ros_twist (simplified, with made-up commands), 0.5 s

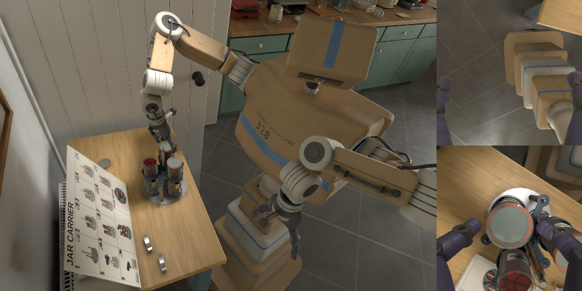R 326 -320 194, -21 -4 -98, -20 98 0, 63, tips 0 -40 146, 0 39 146. L 295 196 273, 0 0 -100, -1 -100 0, 126, tips 0 75 146, 0 -74 147. Base. Camera 699 348 955, -50 -51 -70, -78 62 10

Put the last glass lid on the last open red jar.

right_twist: {linear: {x: 0.014, y: -0.015, z: 0.067}, angular: {x: -0.01, y: 0.04, z: 0.40}}
right_gripper: {position: 0.065}
right_thumb: {thumb_x: 0.000, thumb_y: 0.000, thumb_z: 0.000}
right_index: {index_x: 0.000, index_y: 0.000, index_z: 0.000}
left_twist: {linear: {x: -0.001, y: 0.000, z: 0.000}, angular: {x: 0.00, y: 0.00, z: 0.00}}
left_gripper: {position: 0.126}
left_thumb: {thumb_x: 0.000, thumb_y: 0.000, thumb_z: 0.000}
left_index: {index_x: 0.000, index_y: 0.000, index_z: 0.000}
cmd_vel: {linear: {x: 0.000, y: 0.000}, angular: {z: 0.000}}
